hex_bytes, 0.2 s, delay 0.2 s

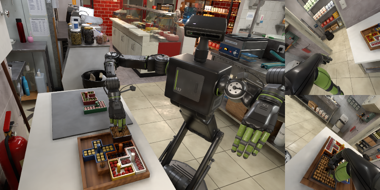R -71 592 765, 2 100 -3, 32 -4 -95, 5, tips 14 34 124, 24 54 125, 6 54 126, -10 43 56, -22 42 51. L 343 380 455, 0 100 0, 70 0 71, 96, tips 15 12 123, 21 -106 124, 4 -106 125, -13 -107 122, -28 -104 102. Base. Camera 684, 3 46 89, 100 -7 0

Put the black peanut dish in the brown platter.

7F282082D80280180EFFF800800800800800800800800800800800800800800800800800800800800800000800800800800800800800800800800800800800800800800800800
